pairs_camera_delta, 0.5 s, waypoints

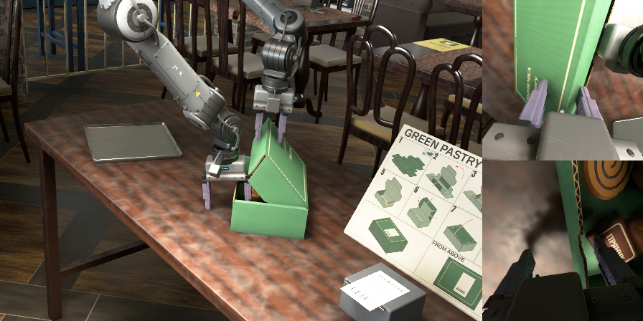R -32 106 1496, 4 91 42, 100 -1 -8, 90. L 70 -62 1495, -9 90 42, -99 -11 2, 45. Base. Camera 1545, 9 -90 -43

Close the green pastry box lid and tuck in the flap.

R: position x=-15 y=-61 z=-49 rotation rx=+0.0 ry=+0.5 rz=+0.2 | L: position x=+0 y=+0 z=+0 rotation rx=+0.0 ry=+0.0 rz=-0.1 grip=-1 | base forward=+0 left=+0 turn_left=+0.0
